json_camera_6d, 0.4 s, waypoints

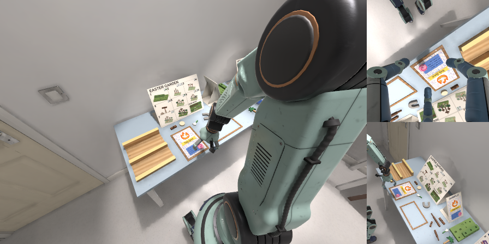R 111 125 668, -13 63 77, -85 -47 25, 85, tips 0 -51 147, 44 25 147, -44 25 147. Base. Camera 734, 0 -67 -75
{"arm": {"position": [0.111, 0.125, 0.668], "rotation": [-0.518, 0.617, -0.592, -0.846, -0.472, 0.248], "gripper": 0.085, "thumb": [0.000, -0.051, 0.147], "index": [0.044, 0.025, 0.147], "middle": [-0.044, 0.025, 0.147]}, "base": [0.000, 0.000, 0.000]}

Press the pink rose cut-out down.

{"done": true}
